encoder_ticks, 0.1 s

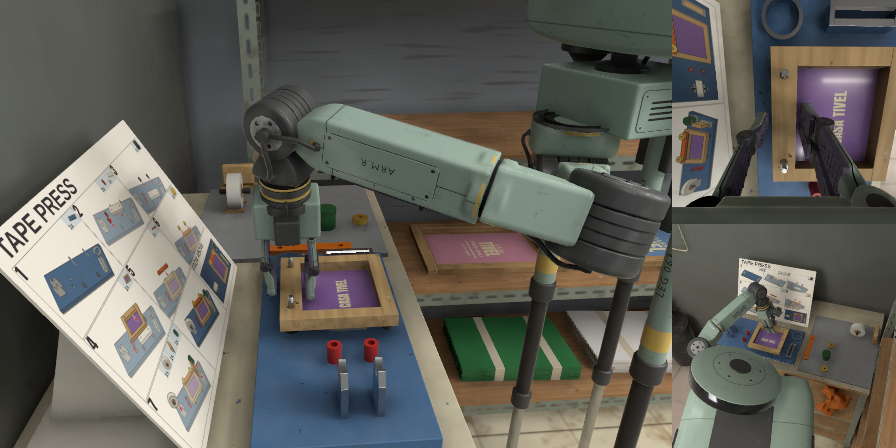R joints -59 102 77 100 66 95 60, 702 17 918, -6 -19 -98, -97 26 0, 40. Torso joints 584. Base. Camera 864 661 1311, -31 -86 -42, -94 34 0
1381,3204,2921,3183,2798,3134,2728,40,584,0,0,2048

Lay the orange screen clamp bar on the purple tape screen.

1383,3212,2913,3175,2790,3142,2729,40,584,0,0,2048
